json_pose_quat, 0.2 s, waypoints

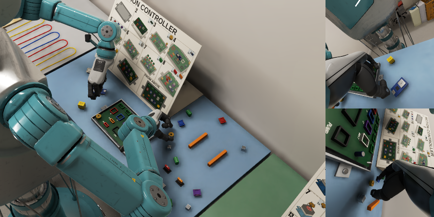R 451 -217 832, 50 -40 -77, 64 77 2, 22, tips 15 21 124, 16 73 125, 6 43 74. L 363 63 849, -3 -1 -100, 84 54 -3, 25, tips 17 -19 107, 16 -75 108, 6 -44 74. Base. Camera -85 -778 1917, 42 47 -78, 76 -65 1
{"right": {"position": [0.451, -0.217, 0.832], "rotation": [0.323, 0.321, 0.884, -0.108], "gripper": 0.022, "thumb": [0.015, 0.021, 0.124], "index": [0.016, 0.073, 0.125], "middle": [0.006, 0.043, 0.074]}, "left": {"position": [0.363, 0.063, 0.849], "rotation": [0.012, -0.480, -0.877, 0.012], "gripper": 0.025, "thumb": [0.017, -0.019, 0.107], "index": [0.016, -0.075, 0.108], "middle": [0.006, -0.044, 0.074]}, "base": [0.000, 0.000, 0.000]}

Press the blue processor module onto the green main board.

{"right": {"position": [0.452, -0.218, 0.831], "rotation": [0.234, 0.268, 0.933, -0.057], "index": [0.015, 0.073, 0.125]}, "left": {"position": [0.382, 0.090, 0.829], "rotation": [0.006, -0.430, -0.903, 0.009], "thumb": [0.017, -0.020, 0.106]}}
